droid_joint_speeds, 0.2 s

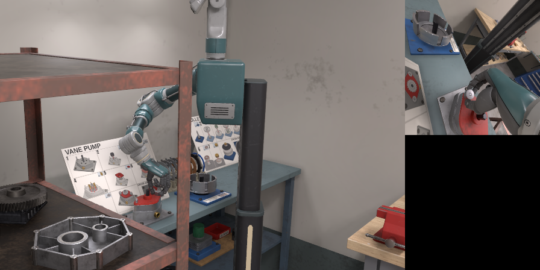R joints 61 29 -103 108 93 -80 -102, 257 -25 94, 1 0 -100, -100 -1 -1, 20, tips 15 26 125, 24 62 126, 6 59 126, -10 40 66, -22 39 59. Torso joints 899. Base. Camera 49 1605 706, 3 -97 -23, -100 -3 3

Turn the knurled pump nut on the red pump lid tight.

[-0.28, 0.59, 0.32, 0.25, -0.09, 0.78, 1.12, 0.98, 0.011, 0.072, -0.025, -0.009, -0.036, -0.012, -0.005, -0.034, -0.017, 0.001, -0.002, -0.012, 0.003, -0.002, -0.014, 0.000, 0.000, 0.000, 0.00]
